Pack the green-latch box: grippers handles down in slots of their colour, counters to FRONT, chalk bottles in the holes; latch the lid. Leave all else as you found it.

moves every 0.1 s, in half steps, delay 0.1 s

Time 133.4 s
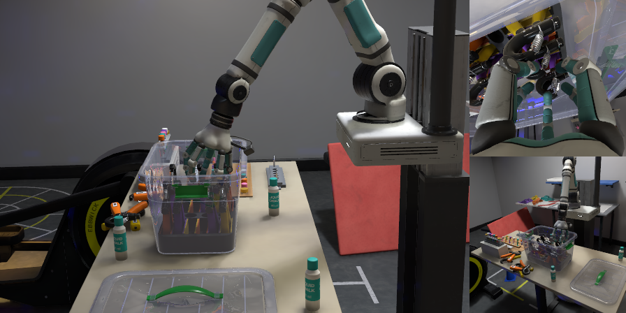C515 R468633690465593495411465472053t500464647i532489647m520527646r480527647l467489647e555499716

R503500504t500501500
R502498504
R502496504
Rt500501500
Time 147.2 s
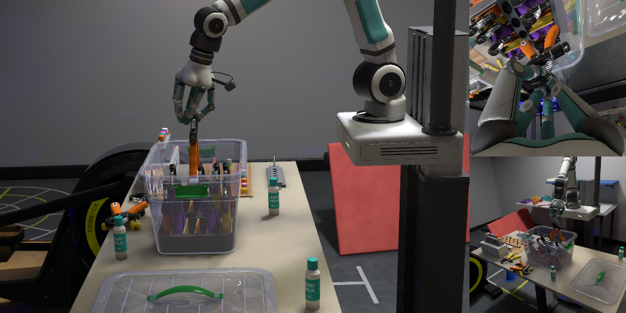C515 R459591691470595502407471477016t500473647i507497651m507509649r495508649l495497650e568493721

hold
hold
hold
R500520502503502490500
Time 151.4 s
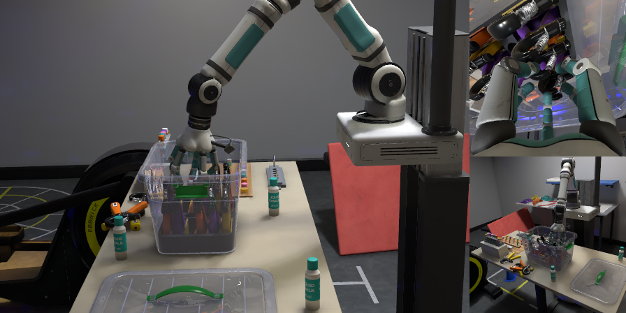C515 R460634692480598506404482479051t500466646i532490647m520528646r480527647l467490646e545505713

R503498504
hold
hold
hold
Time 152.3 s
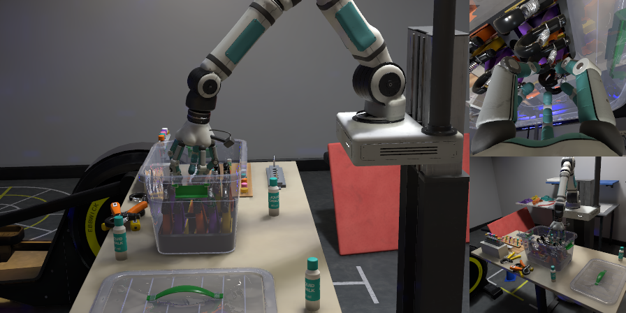C515 R459626693480598505405482476051t500466646i532490647m520528646r480527647l467490646e549502716

R431406536505458495500
R418416545505448495500
R403440551505438495500
R392466558505432495500
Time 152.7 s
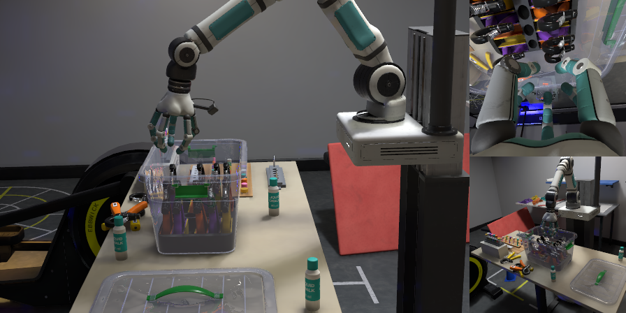C515 R443608701482598502417486446051t500466646i532490647m520528646r480527647l467490646e543505720

R388496559505428495500
R390522557502428496500
R401552553502436500500
R416578546502444502500
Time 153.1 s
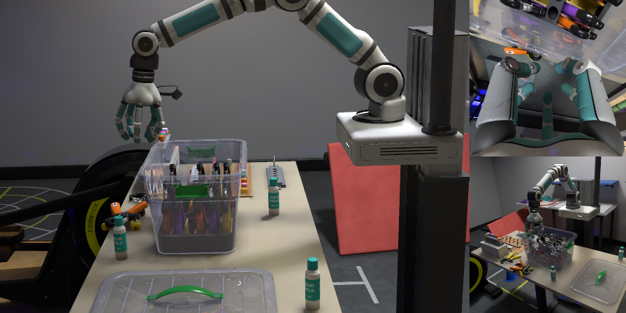C515 R420609712488599496454491411051t500466646i532490647m519528646r480527647l467490646e523523724

R433596536502454502500
R446600528500464502500
R459584521500474502500
R472560515500482502500
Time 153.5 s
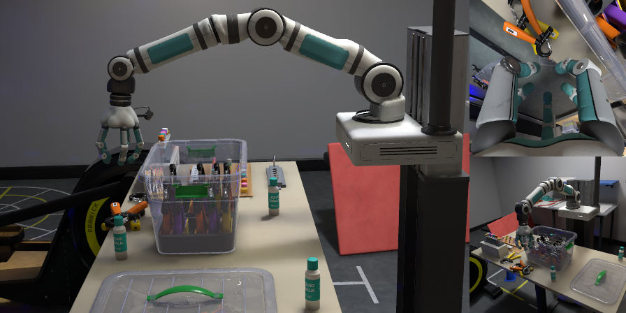C515 R406630719490599493484491402051t500466646i532490647m519528646r480527647l467490646e510544727

R487530509
R498508504502498502500
hold
hold
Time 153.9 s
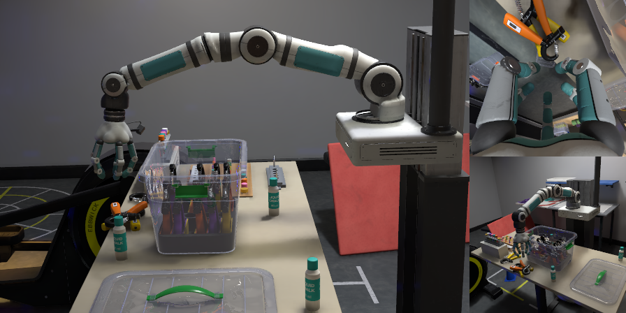C515 R403636721490599493490492401051t500466646i532490647m519528646r480527647l467490646e509549727

hold
hold
R502498500
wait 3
R501522494
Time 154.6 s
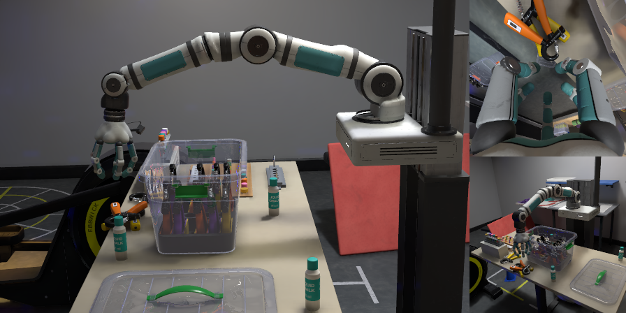C515 R402636720489599493490492401051t500466646i532490647m519528646r480527647l467490646e509549727

R500552486
R500580480
R499592478
R499594476
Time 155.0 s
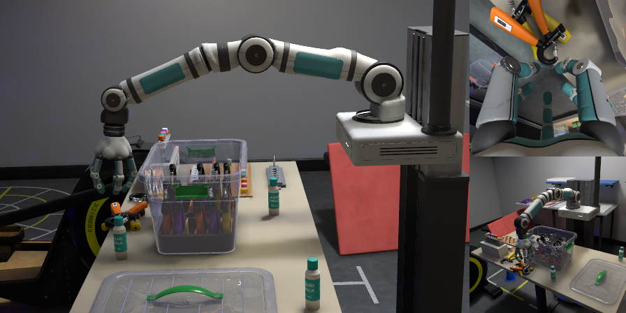C515 R402651716490599493490492401051t500466646i532490647m519528646r480527647l467490646e506558725

R499588474
R501576476
R501562478
R500546480
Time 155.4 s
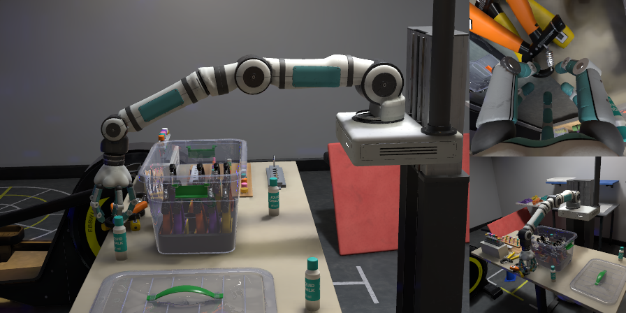C515 R401668711490599493490492401051t500466646i532490647m519528646r480527647l467490646e504572723

R500534484
R501518492
hold
hold
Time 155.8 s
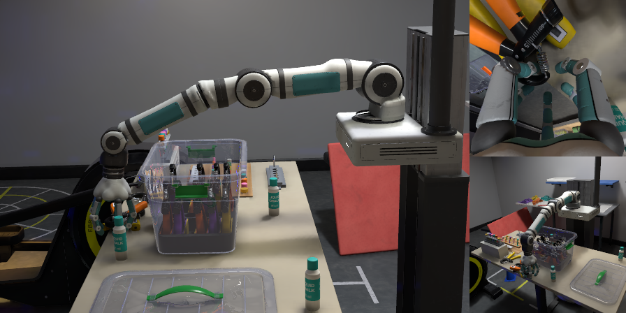C515 R401673708489599493490492401051t500466646i532490647m519528646r480527647l467490646e504578721

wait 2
Rt500501500i498500500m500499500r502498500
Rt500505500i495501500m498496500r504495500l504501500
hold
Rt500505500i495502500m497496500r503495499l504501500
Rt500499500i495502500m497496500r504495499l504501500
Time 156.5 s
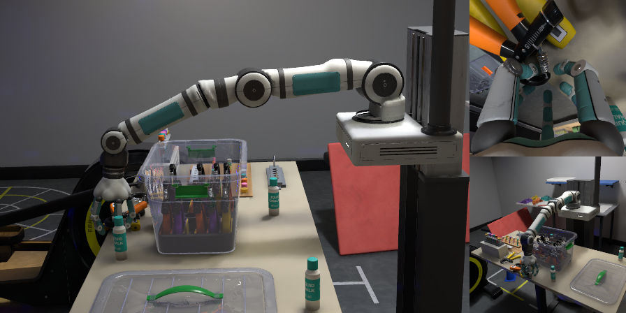C515 R401673708489599493490492401041t500471647i526491647m517524647r484522647l471491646e504578721

Ri495502500m497496500r503496500l504501500
Ri495502500m497496500r503496500l504501500
Ri495502500m497496500r503496500l504501500
Ri495502500m497496500r503496500l504501500
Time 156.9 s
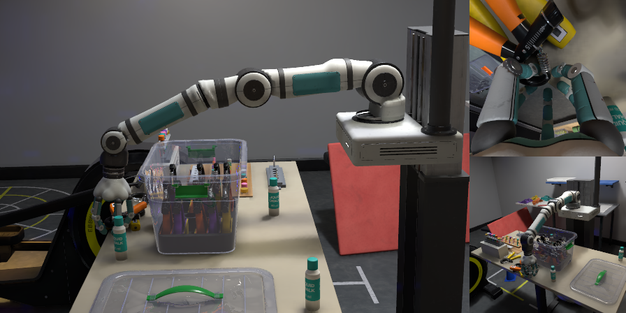C515 R401673708489599493490492401034t500469647i521493647m514519647r488517647l476492646e504578721

Ri495502500m497496500r503496500l504501500
Ri495502500m497496500r503496500l504502500
Ri494501500m497496500r503496500l504502500
Ri494501500m497496500r503496500l504502500
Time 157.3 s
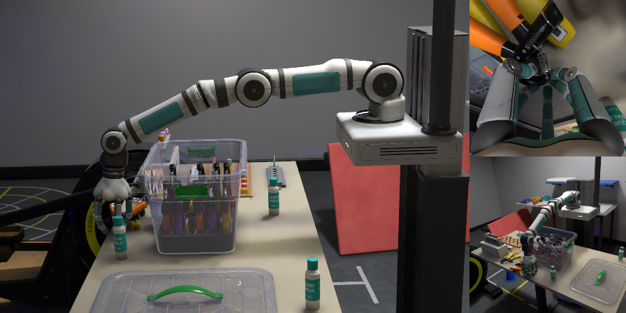C515 R401673708489599493490492401028t500469647i516495647m511515647r490513647l480494646e504578721

Ri494502499m497496500r503496500l505501500
Ri494502499m497495499r503495499l505501500
Ri494502500m496495500r503495500l505501500
Ri495502500m497496500r503496500l505502500
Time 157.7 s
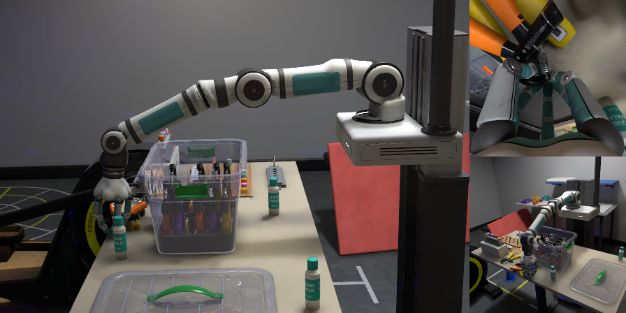C515 R401673708489599493490492401021t500469647i509497647m508511647r493508647l485495647e504578721

Ri493503502m496495500r504495502l505502500
Rm495493501r505495501l506502500
Rm495492500l506502499
Rl508503500
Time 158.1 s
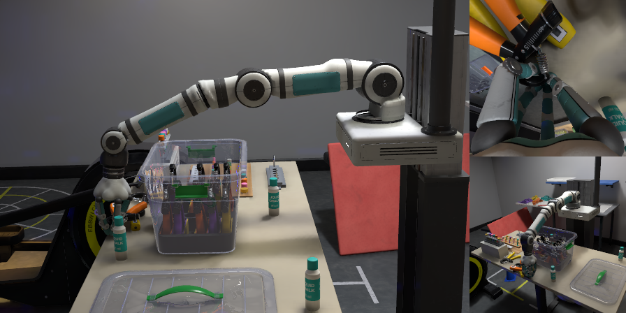C515 R401673708489599493490492401018t500469647i504497650m507509652r495507651l488495649e504578721

Rt500501500m495493497l509504501
Rt500504499i493504497m492489494r507491495l508504495
hold
R504494502t500504499i493504496l507504493
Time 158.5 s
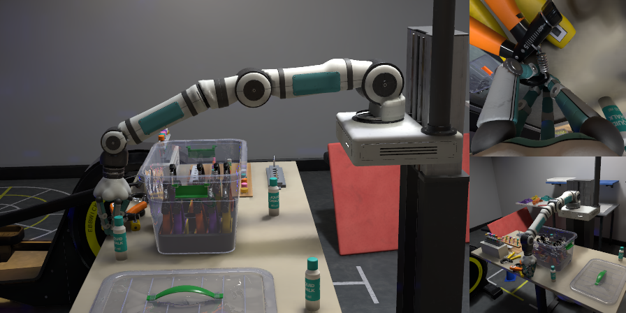C515 R401673708489599493490492401016t500470646i503496649m507508652r495506651l490495649e504578721

R503476504m492490494
R503454508
R503440512
R504436515
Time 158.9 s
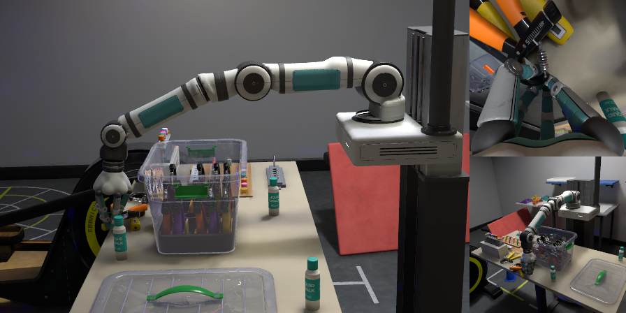C515 R401666710489599493490492401015t500471647i503496649m507507651r495506651l490495648e504570722

R504432521
R503428527
R503426539
R502424547
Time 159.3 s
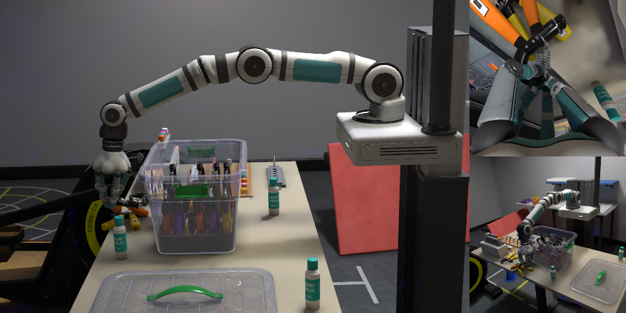C515 R401651715489599493490492401015t500471646i503496649m507507651r495505651l490494648e506559725

R503428557
R504430565
R504428565
R505418559
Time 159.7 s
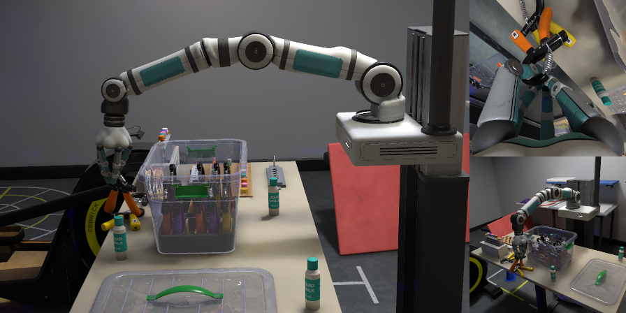C515 R401636728489599493490492401015t500471647i503496649m507507651r495505651l490495648e508551731

R507398539500504504500
R514380518501508508500
R522370505503512512500
R526368501502516514500
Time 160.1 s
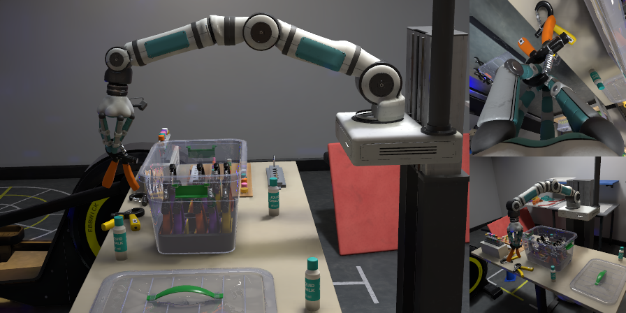C515 R404609733482598494484491402015t500471647i503496649m507507651r495506651l490495648e515535733

R530368502502520514500
R536372502500524514500
R554386502495538511500
R574404503489554509500
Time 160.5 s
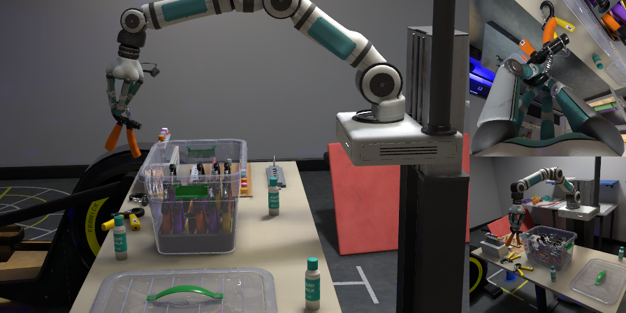C515 R411587733472596497466488407015t500471647i503496649m507507651r495506651l490495648e530515732

R590438503484566502500
R598470502478570499500
R598498504476572497500
R598514504478572497500
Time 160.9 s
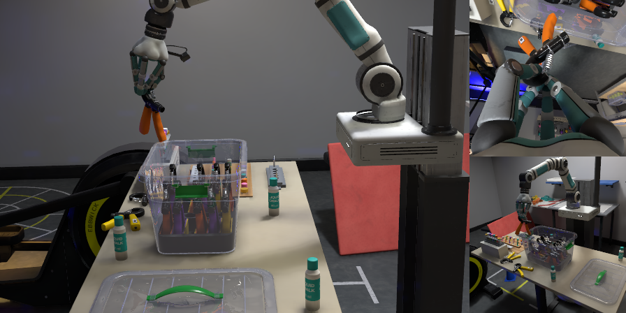C515 R431579734470595498426475437015t500471647i503496649m507507651r495506651l490495648e550500731

R596532503478570497500
R592546503480568500500
R574548505484554500500
R552540502488538501500
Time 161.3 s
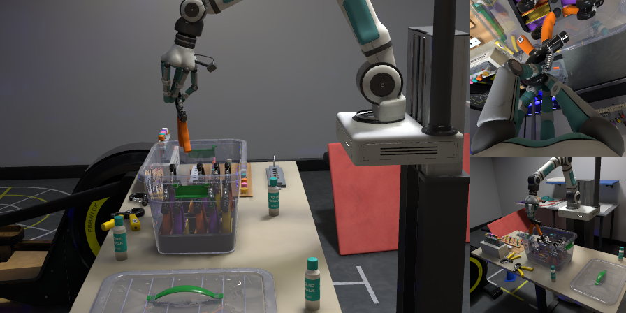C515 R449588734469595499407469482015t500471647i503496649m507507651r495506651l490495648e565494731

R528522501494520499500
R512506501498508500500
hold
R502496502
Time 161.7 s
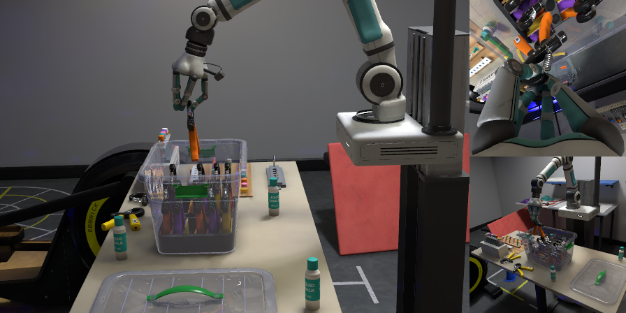C515 R453591734468595499405468492015t500471647i503496649m507507651r495506651l490495648e567493731

R502500502
R498518502506504503500
R494538499509510507500
R496558498509508509500
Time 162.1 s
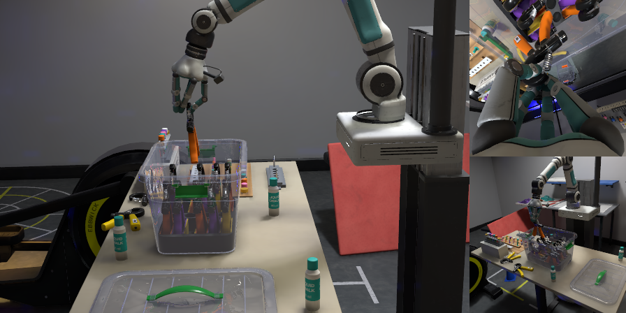C515 R451597734465594505406466495015t500471647i503496649m507507651r495506651l490495648e565493730

R500574498505506507500
R502580500
R502578502
R506570503
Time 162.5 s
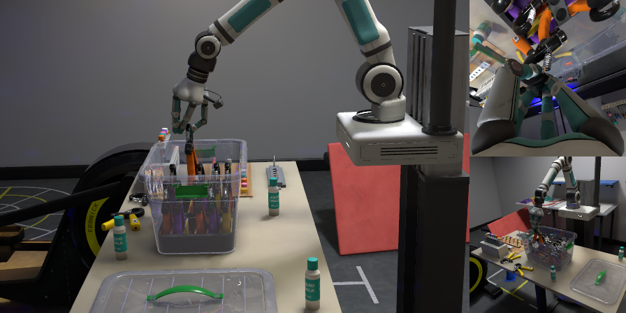C515 R451612734464593507407464496015t500471647i503496649m507507651r495506651l490495648e558496730

R508562501
R508552501
R506542501
R506522501
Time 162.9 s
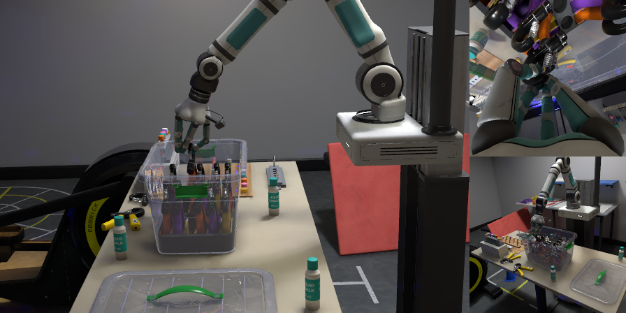C515 R452625734464593507407464496015t500471647i503496649m507507651r495506651l490495648e552499730

hold
hold
R502496502
hold
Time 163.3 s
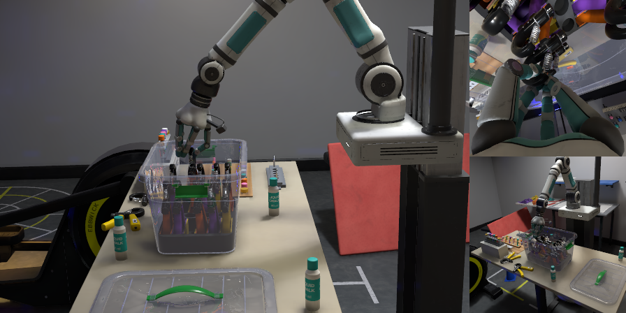C515 R452625734463593507407464496015t500471647i503496649m507507651r495506651l490495648e551499730

hold
R500506500
R500514500502500502500
R500520500
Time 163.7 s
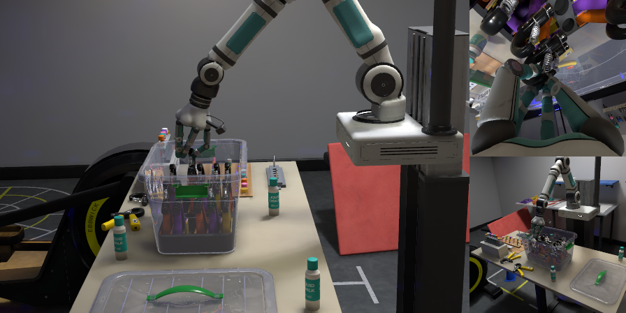C515 R452627734463593507407463495015t500471647i503496649m507507651r495506651l490495648e550500730

R502522500
R502522500
R502520502
R502512502
